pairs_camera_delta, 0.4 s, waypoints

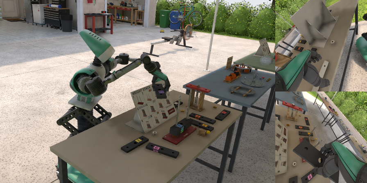R 135 -15 1544, -6 92 40, 99 -1 15, 50, tips 15 13 125, 21 79 126, 4 78 125, -13 77 122, -27 83 110. L 167 -22 2276, -9 93 36, -19 -38 91, 76, tips 15 -1 125, 21 -93 126, 4 -93 125, -12 -93 121, -28 -94 107. Base. Camera 907, 5 -93 -37

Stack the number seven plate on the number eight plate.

R: position x=-2 y=-4 z=-2 rotation rx=+0.0 ry=+0.1 rz=-0.1 grip=-15 thumb thumb_x=+2 thumb_y=+40 thumb_z=-12 index index_x=+0 index_y=-22 index_z=-4 middle middle_x=+0 middle_y=-13 middle_z=-4 ring ring_x=+0 ring_y=-6 ring_z=-1 | L: position x=-2 y=-1 z=+0 rotation rx=+0.0 ry=+0.0 rz=-0.1 grip=-1 thumb thumb_x=+0 thumb_y=+0 thumb_z=+0 index index_x=+0 index_y=+1 index_z=+0 middle middle_x=+0 middle_y=+0 middle_z=+0 ring ring_x=+0 ring_y=+0 ring_z=+0 little little_x=+0 little_y=-1 little_z=+0 | base forward=+38 left=+41 turn_left=+1.0
